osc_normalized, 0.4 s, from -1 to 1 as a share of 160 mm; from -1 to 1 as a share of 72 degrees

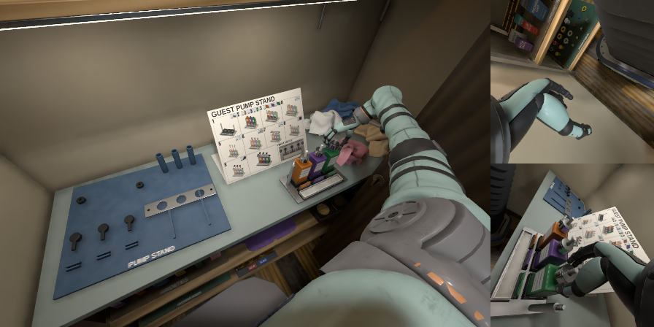R 372 -633 987, 0 0 -100, 56 83 1, 43, tips 13 12 105, 20 67 106, 6 68 106. L 25 326 612, -48 23 -85, -86 5 50, 39, tips 13 -4 104, 12 -75 105, 6 -36 62. Base. Head -31 46. Camera 77 -44 1482, 57 -36 -74, -52 -85 2

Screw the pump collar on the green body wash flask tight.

[-0.003, -0.004, 0.000, 0.000, -0.002, 0.000, -0.07, 0.000, 0.000, 0.000, 0.000, 0.000, 0.000, 0.000, 0.000, 0.000, -0.003, -0.001, 0.000, 0.000, 0.000, 0.000, 0.03, 0.000, 0.000, 0.000, 0.000, 0.000, 0.000, 0.000, 0.000, 0.000, 0.000, 0.000, 0.000, 0.000, 0.000]
